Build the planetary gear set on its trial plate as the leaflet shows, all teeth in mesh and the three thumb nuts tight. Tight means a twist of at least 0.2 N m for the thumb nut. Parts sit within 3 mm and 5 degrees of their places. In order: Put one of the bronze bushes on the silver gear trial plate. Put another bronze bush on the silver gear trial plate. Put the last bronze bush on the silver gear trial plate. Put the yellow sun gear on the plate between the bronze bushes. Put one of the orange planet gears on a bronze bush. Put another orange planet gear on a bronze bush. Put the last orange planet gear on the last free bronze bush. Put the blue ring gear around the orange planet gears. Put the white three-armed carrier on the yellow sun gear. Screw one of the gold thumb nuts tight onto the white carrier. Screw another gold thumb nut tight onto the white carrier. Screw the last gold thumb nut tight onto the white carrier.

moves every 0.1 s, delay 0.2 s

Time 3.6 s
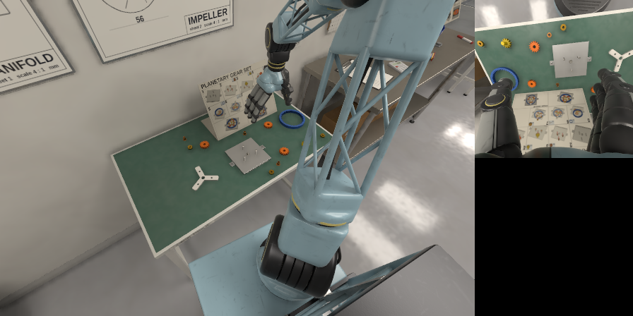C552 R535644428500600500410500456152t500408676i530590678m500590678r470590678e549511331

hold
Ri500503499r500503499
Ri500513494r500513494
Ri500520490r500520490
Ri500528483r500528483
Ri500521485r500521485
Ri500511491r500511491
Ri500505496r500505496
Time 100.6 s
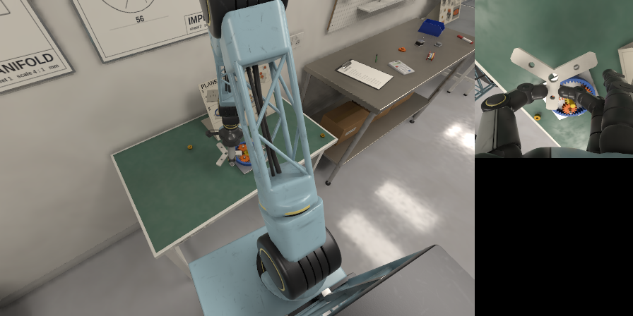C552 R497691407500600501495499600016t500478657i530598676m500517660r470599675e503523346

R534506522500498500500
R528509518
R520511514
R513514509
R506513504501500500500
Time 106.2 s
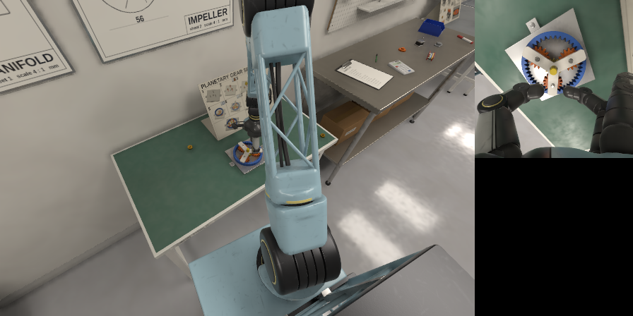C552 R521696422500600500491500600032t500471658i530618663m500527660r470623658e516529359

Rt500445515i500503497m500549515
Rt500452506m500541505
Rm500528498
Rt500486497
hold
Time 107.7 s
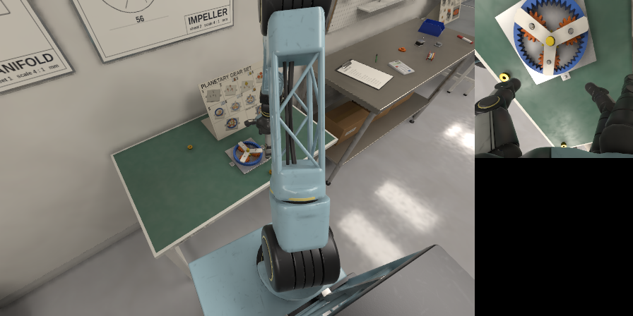C552 R536696427500600500485500599124t500424677i530625657m500571678r470623658e525530362

R550498517501488500500t500507499m500489500
R550499516500487500500t500508500m500489500
R550499516500487500500t500509500m500489500
R549499516501486500500t500509500m500489500e530510507
R550499517501486500500t500509500m500488500e530511506
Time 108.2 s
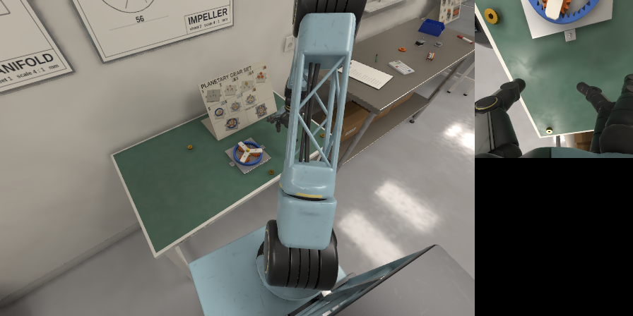C552 R562695435499600500464500593097t500433676i530625657m500554678r470623658e542534366

R549499517500485500500t500509500m500488500
R550499517500485499500t500510500m500488500
R550499516501484499500t500509500m500488500
R548500516501484500500t500510500m500490500
R547501515501484500500t500511500m500495500
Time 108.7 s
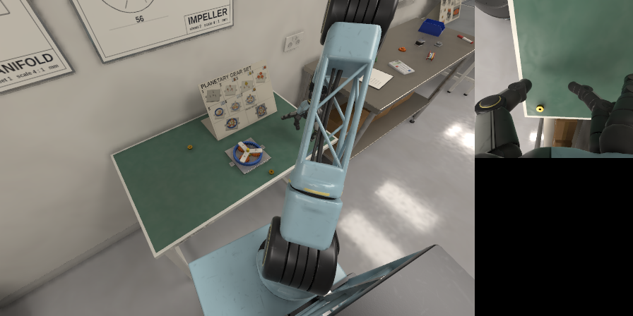C552 R588695444500600500440500580067t500446676i530625657m500537678r470623658e559540370

R545502515501485500500t500512500m500496500
R539503513501486499500t500512500m500498500
R533504511501488499500t500512500
R525507508500491500500t500503499i500499501m500495499r500501499
R517509506500494500500t500511497i500494505m500481494r500498501
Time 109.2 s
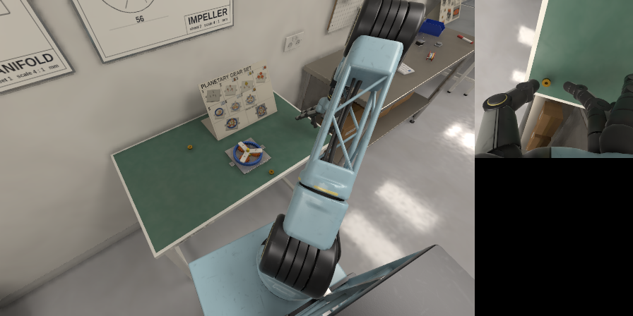C552 R611696452500600500420500560043t500462676i530625657m500528678r470623658e576549371

R508511503t500502500i500500501m500501500r500502498
R502509501t500503501i500501499r500503497
R500505499t500501501r500503497
Rr500505496
Rr500503497
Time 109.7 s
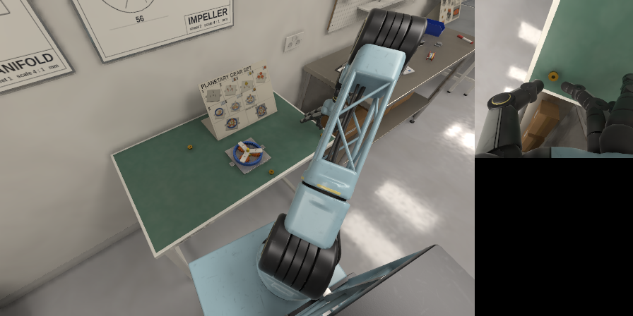C552 R618700454500600500416500554034t500468676i530624658m500526677r470621661e582555373

hold
Rr500505496
R500504500r500505496
R499508500501499500500
R499513499
R499515499500499499500
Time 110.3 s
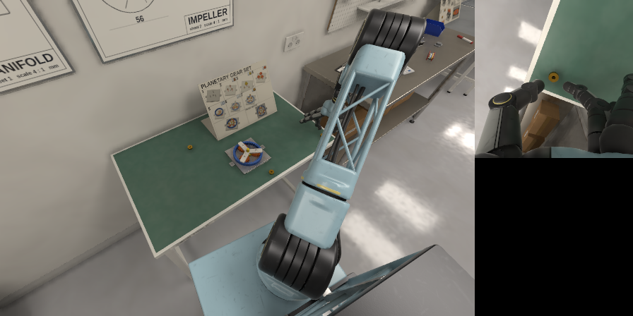C552 R618701454500600500416500554035t500470676i530624657m500528678r470623659e582556374

R500516499500499499500
R500514500
R500511499
R500507500
hold
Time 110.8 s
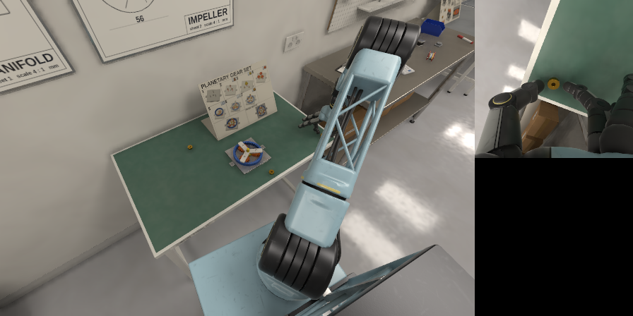C552 R618709453501600501415500552035t500470676i530624657m500528678r470625657e583560376

R500501500
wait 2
Rt500501500m500499500
Rt500504500m500496500
hold
Rt500504500m500496500
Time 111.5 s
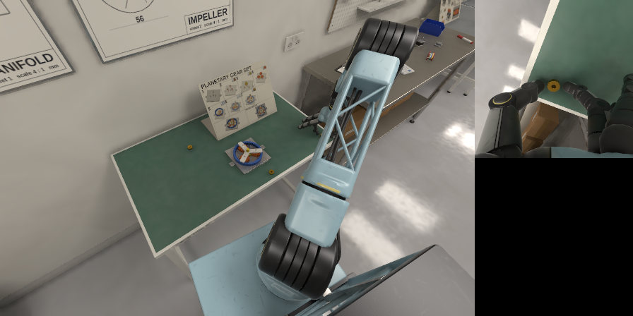C552 R618711453501600501415500552034t500470675i530624657m500528678r470625657e583561377

Rt500504500m500496500
Rt500504500m500496500
Rt500504500m500496500
Rt500504500m500496500
Rt500501500m500497499r500499500
Rt500504498i500496504m500492497r500497503
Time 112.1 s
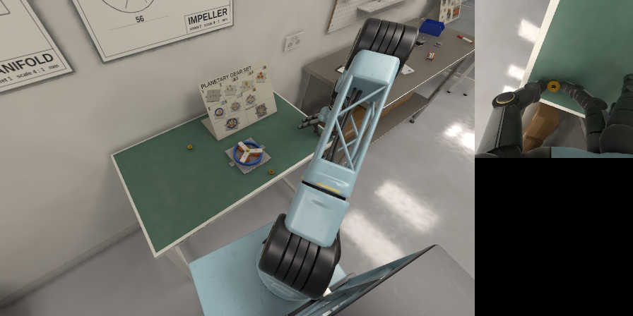C552 R618711453501600501415500552023t500476676i530624657m500521678r470625657e583561377

Rt500508497i500493506m500486495r500493506
Rt500509497i500493506r500492506
R500499500t500509497i500492506m500487495r500491508
R500497500i500492506r500493505
R500493500i500492506r500496503
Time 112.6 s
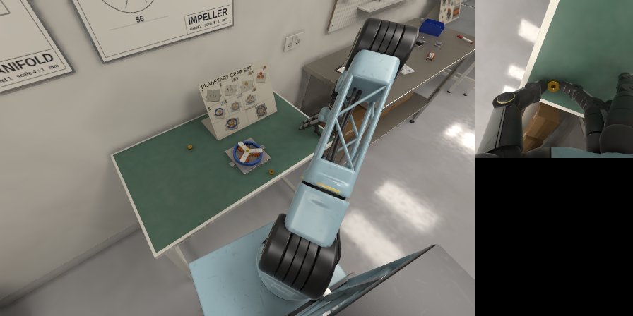C552 R618711453501600501415500552020t500476675i530618663m500520677r470615665e583561377

R499487500i500492505r500495503
R497482499i500492505r500495503
R490479497i500493504r500497502
R483477494i500493504r500496502
R475477491
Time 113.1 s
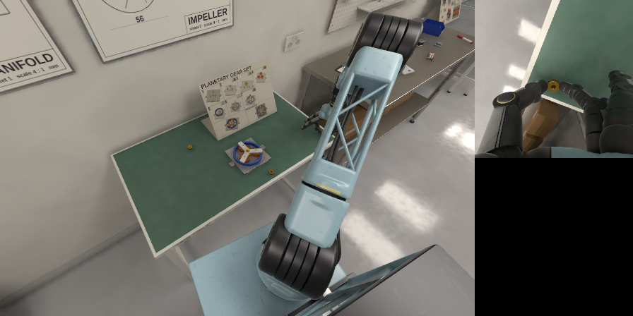C552 R617705453501600501415500552020t500476675i530606671m500520677r470607671e582558375

R468479488
R459482486i500497501r500496502
R454484485500500501500
R451487484i500497501r500496502
R451490482i500496501r500497501
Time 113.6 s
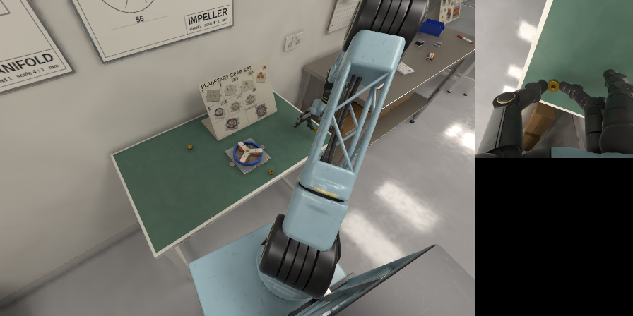C552 R600694448501600501415500552020t500476675i530599675m500520677r470602673e573545369

R450492482499501501500
R449493482r500497501
R449494483r500497501
R449496482
R449498482
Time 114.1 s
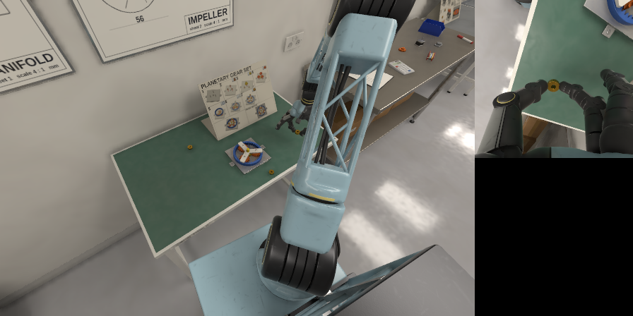C552 R574689438500600502415499553020t500476675i530594676m500520677r470597675e559534363

R449499482
R449500483
R450501483
R455503484500501501500
R459505486
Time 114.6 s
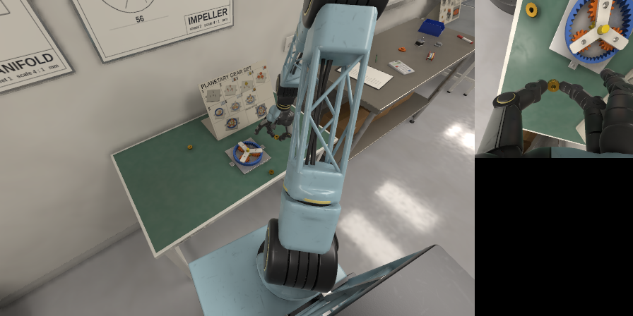C552 R547689429500600501415499553020t500476675i530594676m500520677r470595676e545527359

R465506488e478498499
R470507490
R478509493
R487512495
R494512497
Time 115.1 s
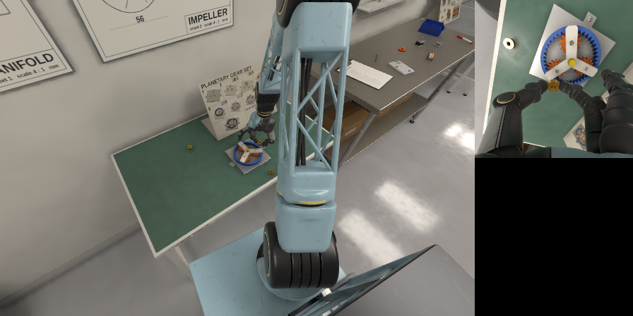C552 R527692423499600502416498554020t500476675i530594676m500520677r470595676e533526357

R498509499
R500505500
hold
hold
hold
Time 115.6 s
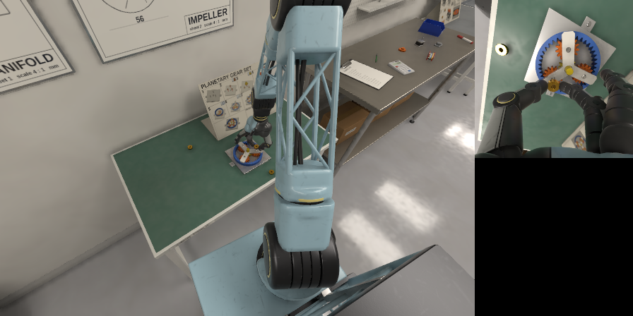C552 R525697422499600501416498554020t500476675i530594676m500520677r470595676e531528360

R499502500500499500500
R499505499500498500500
R499506499
R500505499501499499500
R500504500
R500504500500500500500
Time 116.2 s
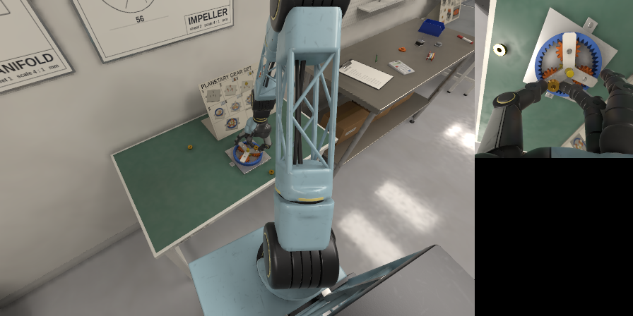C552 R525698422499600502415498553020t500476675i530594676m500520677r470595676e531529361

R501503500
R500503500
hold
hold
hold
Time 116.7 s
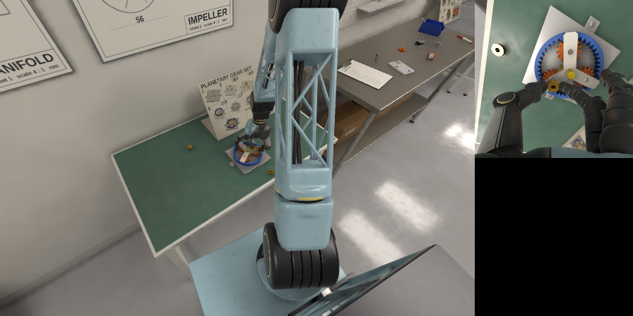C552 R525700422499600502415498552019t500476675i530594676m500519677r470595676e531530363

R500501500500509500500
R500501500500519500500
R500502500500529500500
R500502500500536500500
R499502500500540500500
R499502500500542500500
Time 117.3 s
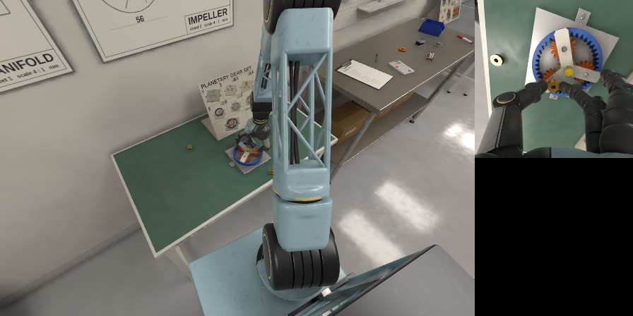C552 R525700422499600502430498571019t500477675i530594676m500519677r470595676e527530363

R500501500500542500500
R500501500499541500500
R500502500499539499500
R500502500500536499500
R499502500500528500500
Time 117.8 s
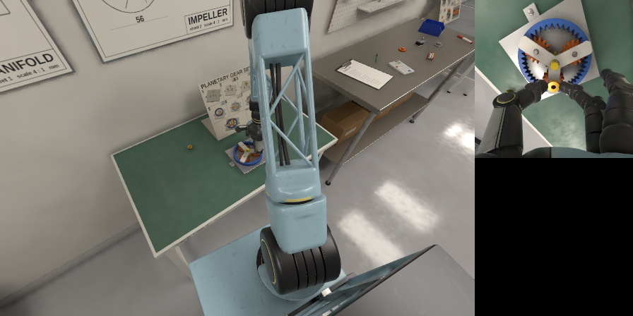C552 R525700422501600502497498600019t500477675i530594676m500520677r470595676e516531362

R500502500500520500500
R500502500500510500500
hold
hold
Rt500507498m500491497
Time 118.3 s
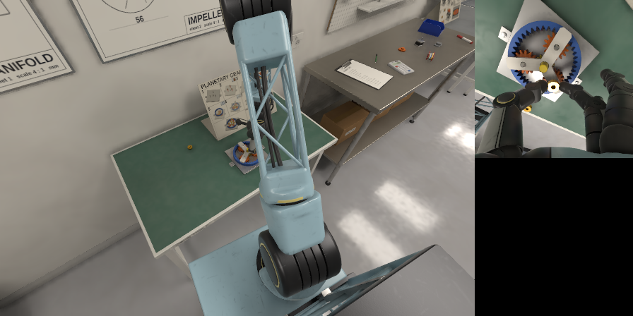C552 R525700422502600501540498592019t500477675i530594676m500519677r470595676e509532362

Rt500502499m500497499
Rt500499500m500501500
hold
Rt500499500
Rt500499500m500501500
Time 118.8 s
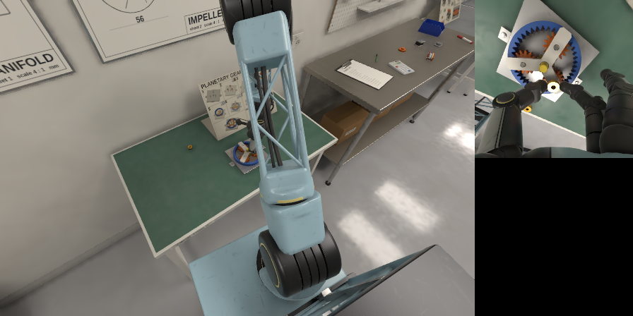C552 R525700422502600501540498592022t500476675i530594676m500521677r470595676e509533362

Rt500497500i500504498m500503500r500504498
Rt500497500m500503500
Ri500505498r500505498
Ri500513493m500502500r500514493
R499500500500499500500i500516491m500502501r500519488
R497500500500492500500i500516490r500516489
R495500499500483500500t500499501i500512492r500513490
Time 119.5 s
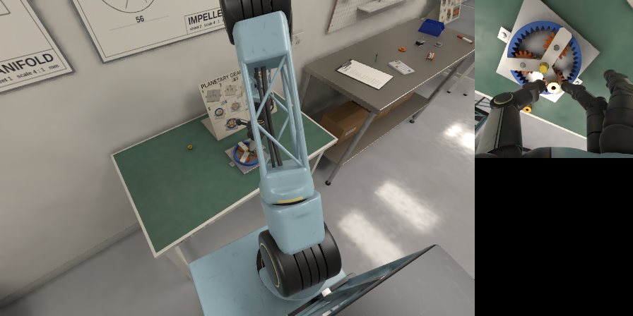C552 R525700422502600501540498592029t500472675i530601673m500524677r470603673e509533362

R494499499499475501500i500510493r500509493
R493500499499472501500i500508494
R494500499499476501500i500505496
R495500497499482500500r500501499
R497500486500490500500r500501499
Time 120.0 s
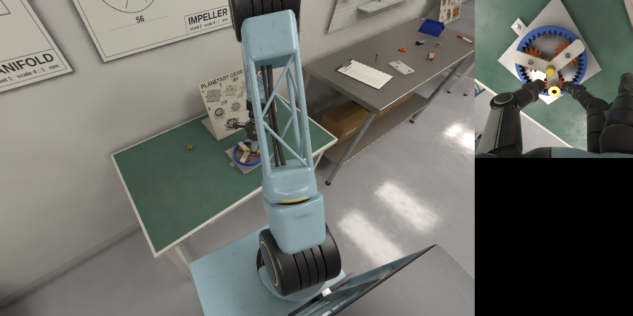C552 R522700422501600501508499600032t500471676i530622659m500526678r470623658e513532362

R500500478i500501499
R509499488
R517499504
R525501503
R528501498m500492498
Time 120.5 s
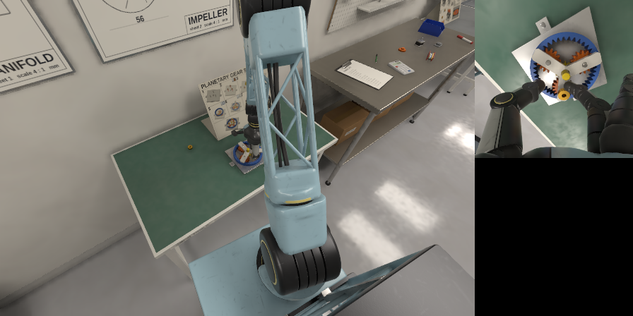C552 R521700416500600501490499600036t500471676i530624657m500531679r470624657e516529360

R517500516m500487497
R502500539m500486497
R488501530m500496499
R480501502m500501501e483502499
R472498497t500504499m500503501
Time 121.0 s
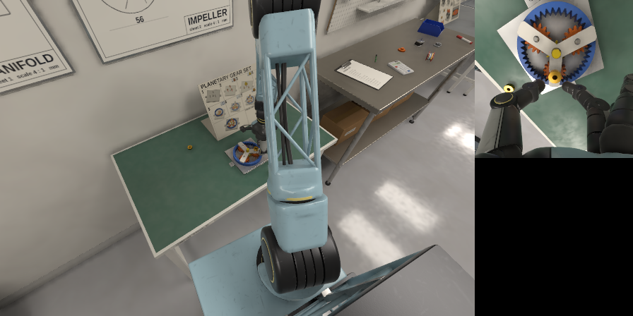C552 R530700425500600500491500600030t500471676i530625657m500524677r470624657e520532364

R470500504t500507498
R485500486t500509498
R502499462t500509498
R513498470t500503499
R519500496t500499500
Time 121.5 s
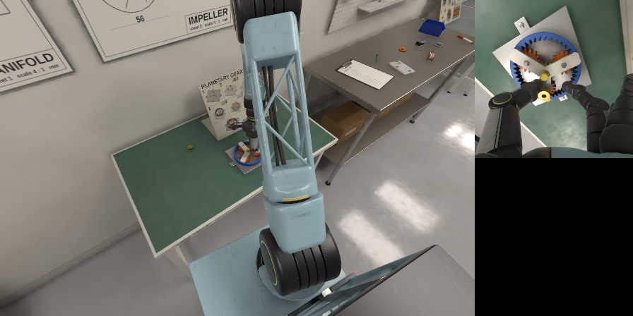C553 R520701423501600500491500600033t500470676i530625657m500526678r470625657e513533362

R525502503
R528501497m500492498
R516499516m500488497
R502500539m500487497
R489501530m500495499
